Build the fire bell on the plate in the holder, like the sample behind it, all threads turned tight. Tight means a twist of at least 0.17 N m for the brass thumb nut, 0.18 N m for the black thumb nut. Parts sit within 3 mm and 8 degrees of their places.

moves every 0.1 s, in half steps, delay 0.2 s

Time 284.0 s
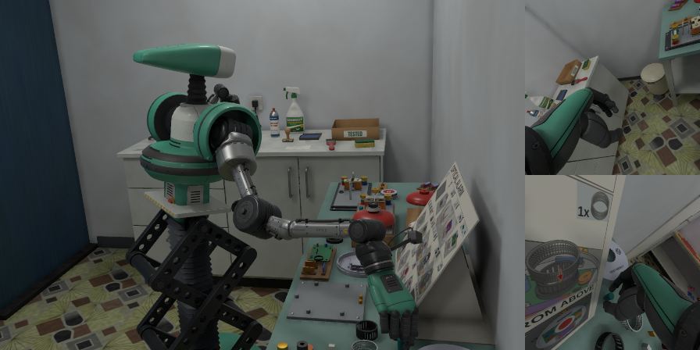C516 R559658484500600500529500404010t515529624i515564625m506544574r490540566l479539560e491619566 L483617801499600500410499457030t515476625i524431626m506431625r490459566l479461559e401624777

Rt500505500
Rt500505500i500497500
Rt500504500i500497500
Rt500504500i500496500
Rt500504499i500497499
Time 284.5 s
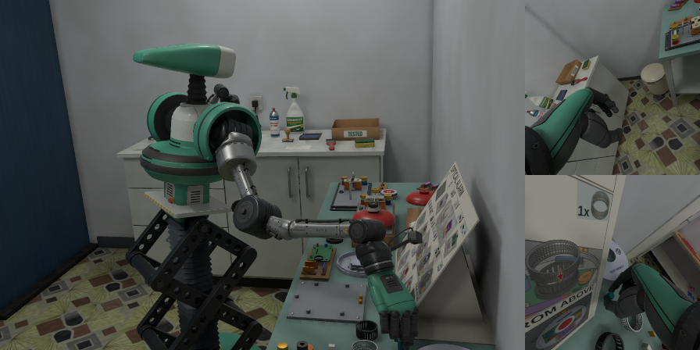C516 R559658484500600500529500404003t515535625i516562625m506544574r490540566l479539560e491619566 L483617801499600500410499457030t515476625i524431626m506431625r490459566l479461559e401624777

Rt500508497i501493497m500500497r500500497l500500498
Rt501512495i502489496l501500497
Ri502489496m500500497r500500497
Rt501512496i502488496m500500497r500500497l501501497
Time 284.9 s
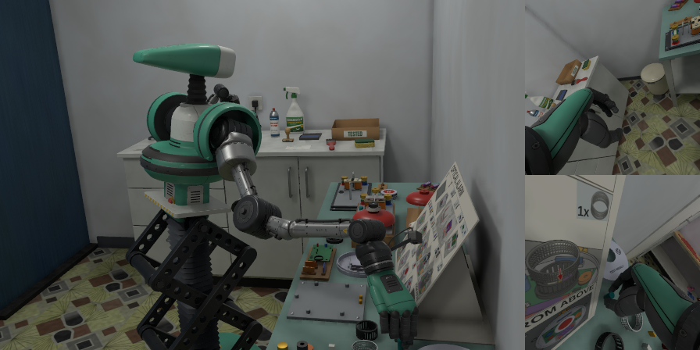C516 R559658484500600500529500404001t515536624i516560625m506544573r490540564l479539559e491619566 L483617801499600500410499457030t515476625i524431626m506431625r490459566l479461559e401624777

Rm500500497r500500497
Rm500500497r500500497l500500498
Rt502513496i502487496m500500497r500500497l500500498
Rm500500497l500500498
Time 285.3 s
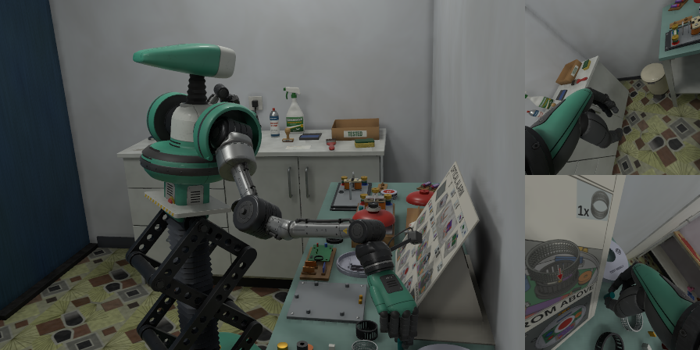C516 R559658484500600500529500404000t515537624i516560625m506544569r490540561l479540555e491619566 L483617801499600500410499457030t515476625i524431626m506431625r490459566l479461559e401624777

Rm500500497r500501497l500501498
Rm500500497l500501498
R500494500
R499470502m500501498r499501499l500501499
R500444507500498500500
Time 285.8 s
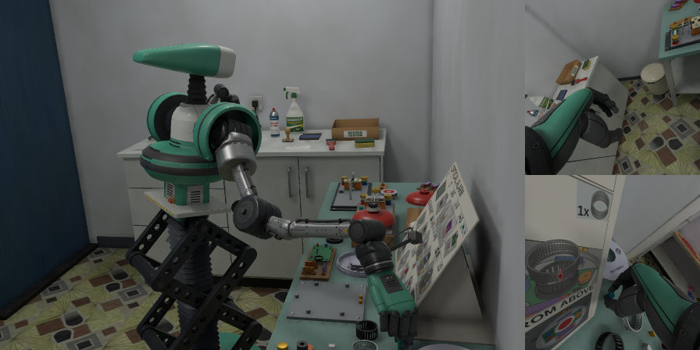C516 R559658484500600500529500404000t515537624i516560625m507544565r491541557l479540552e491619566 L483617801499600500410499457030t515476625i524431626m506431625r490459566l479461559e401624777

R502434526500490500500
R502442547500480500500r500502499
R503462572500470500500
R502478588502464501500
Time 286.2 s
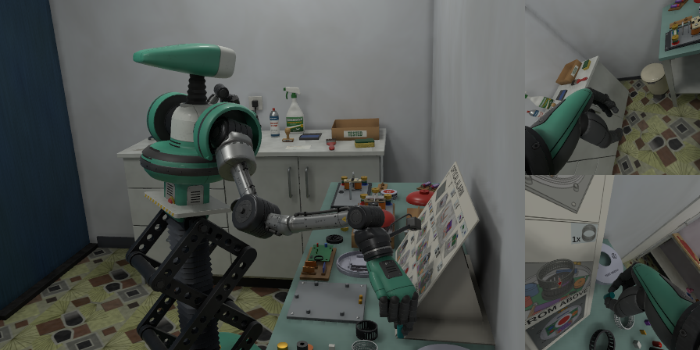C516 R559647487500600500534500406001t515537624i516560625m507545563r490542556l478541551e488620566 L483617801499600500410499457030t515476625i524431626m506431625r490459566l479461559e401624777

R502488598502462501500
R504490599503460499500
R504492599503460499500e461526519
R503490600503460499500
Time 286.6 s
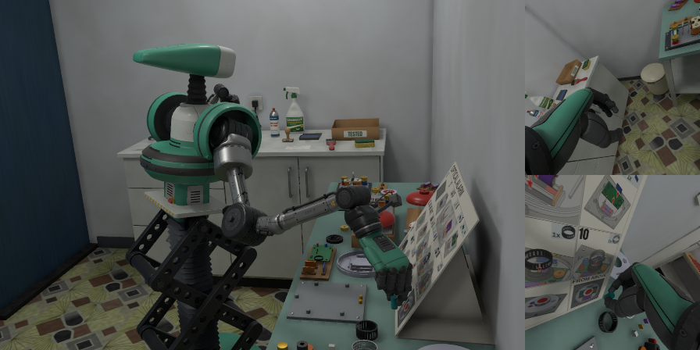C516 R560643505500600499555499417001t515537624i516560625m507545563r490543556l478542551e480627570 L483617801499600500410499457030t515476625i524431626m506431625r490459566l479461559e401624777

R503490600502460501500
R503490600502460501500
R506490600503460499500
R506490600504460501500
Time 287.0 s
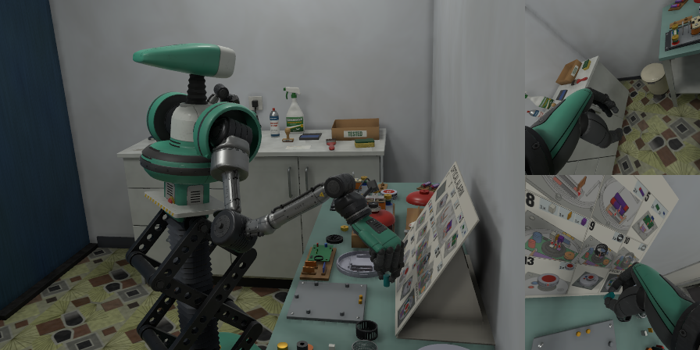C516 R560640525500600499576500435001t515537624i516560625m507545563r490543556l478542551e473631574 L483617801499600500410499457030t515476625i524431626m506431625r490459566l479461559e401624777

R506490600504458501500
R503490600502458501500
R503490600502460501500
R503490600503460499500
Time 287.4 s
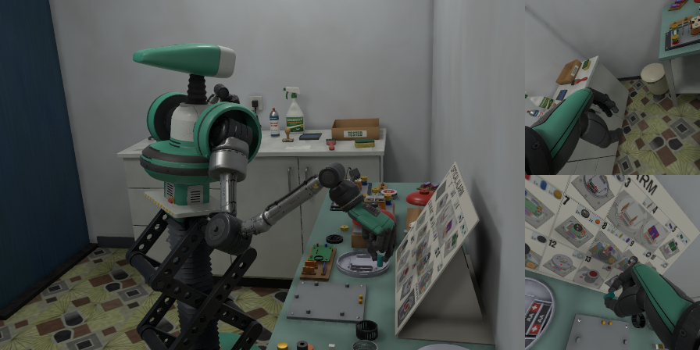C516 R561638545500600500591501459001t515537624i516560625m507545563r490543556l478542551e470634577 L483617801499600500410499457030t515476625i524431626m506431625r490459566l479461559e401624777

R506490600503460499500
R506490600503460499500
R505490602502460501500e502498497
R503490600502460501500
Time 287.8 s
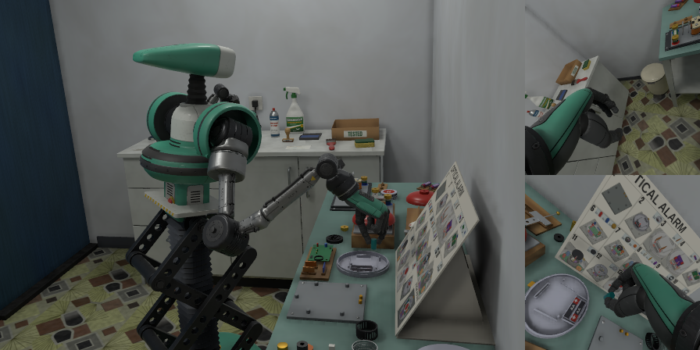C516 R561636565499600500599501485001t515537624i516560625m507545563r490543556l478542551e469635578 L483617801499600500410499457030t515476625i524431626m506431625r490459566l479461559e401624777

R504488599502460501500
R504488599503460499500
R504490599503460499500
R504490599503460499500
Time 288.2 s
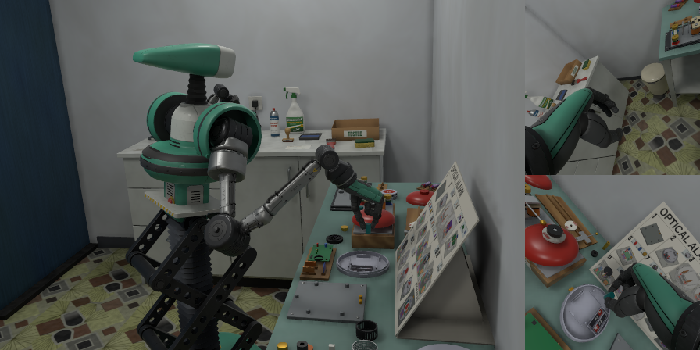C516 R562634585499600500599501513001t515537624i516560625m507545563r490543556l478542551e472634577 L483617801499600500410499457030t515476625i524431626m506431625r490459566l479461559e401624777

R504488599503460499500
R504488599502462501500
R504488599503462499500
R504488599503462499500
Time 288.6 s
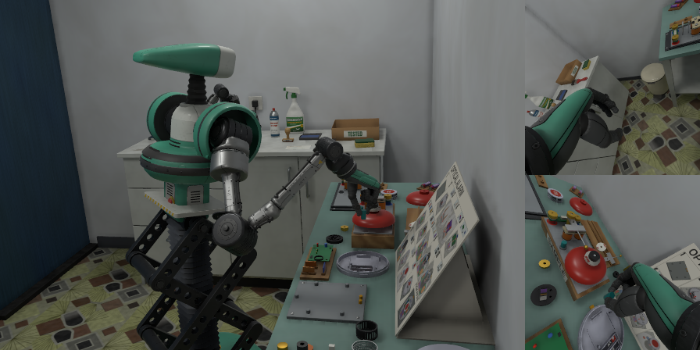C516 R563632605499600501592501540001t515537624i516560625m507545563r490543556l478542551e478633576 L483617801499600500410499457030t515476625i524431626m506431625r490459566l479461559e401624777

R504488599503460499500
R503488596503460499500
R503488596503460499500
R504488599504462498500
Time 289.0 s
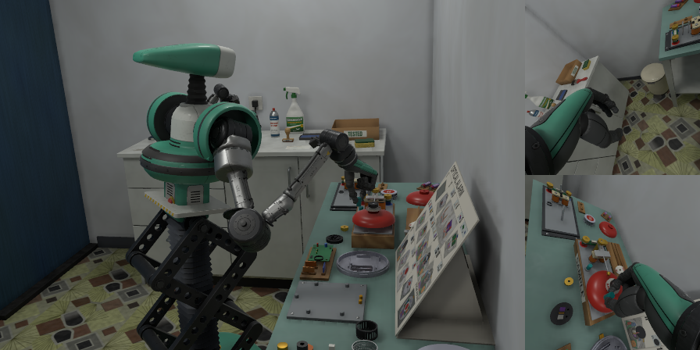C516 R563630623498600501579501561001t515537624i516560625m507545563r490543556l478542551e486630574 L483617801499600500410499457030t515476625i524431626m506431625r490459566l479461559e401624777

R504488599504462498500
R504488599504462498500
R506488600503460499500
R506488600503460499500
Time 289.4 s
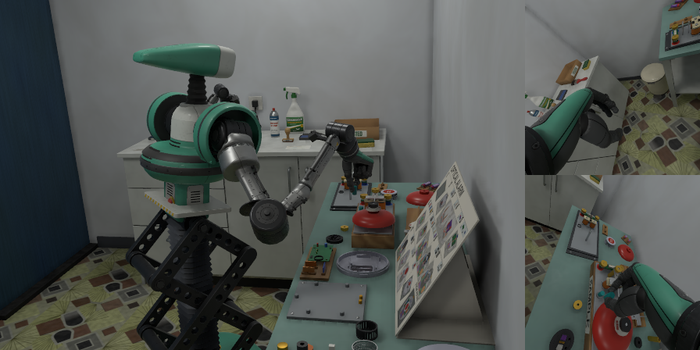C516 R564628643499600501560500580001t515537624i516560625m507545563r490543556l478542551e500624574 L483617801499600500410499457030t515476625i524431626m506431625r490459566l479461559e401624777

R507488598504462498500
R505488597504462498500
R505488597504462498500e571502574
R506486600504462498500
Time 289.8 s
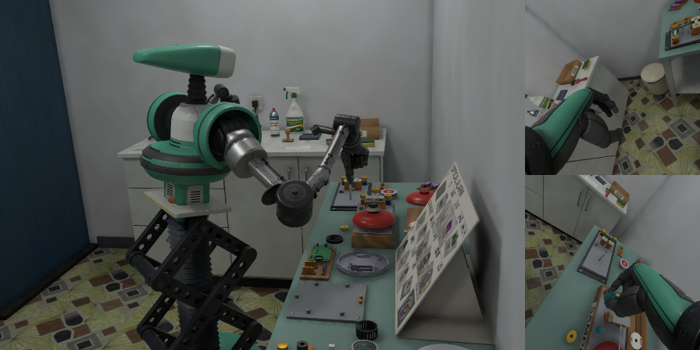C516 R564626663498600501535499594001t515537624i516560625m507545563r490543556l478542551e517614577 L483617801499600500410499457030t515476625i524431626m506431625r490459566l479461559e401624777

R506486603504462498500
R505486602503460499500
R503488600503460499500
R504488599504462498500
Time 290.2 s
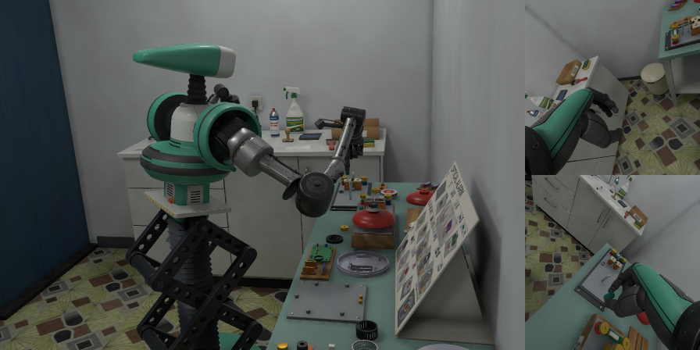C516 R565623685498600502505498600001t515537624i516560625m507545563r490543556l478542551e533616600 L483617801499600500410499457030t515476625i524431626m506431625r490459566l479461559e401624777

R502488598504462498500
R503488596501462498500
R503494593501462498500
R503502586503462499500
